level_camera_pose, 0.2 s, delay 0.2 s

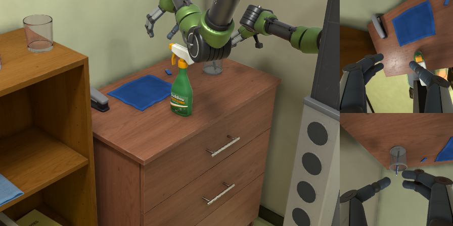R 276 819 1944, -38 73 57, -80 5 -60, 21, tips 0 -20 129, 12 19 131, -12 19 131. L -13 694 1708, -34 94 1, 88 31 37, 55, tips 0 37 145, 12 -36 147, -12 -35 147. Camera 994, 1 51 86, 100 -3 0
R569705736462573557420505440021t500500500i500500500m500500500 L497674677466594501588531537055t500500500i500500500m500500500

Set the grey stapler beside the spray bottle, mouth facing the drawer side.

Rt500501500 L484674678443577528578562489055
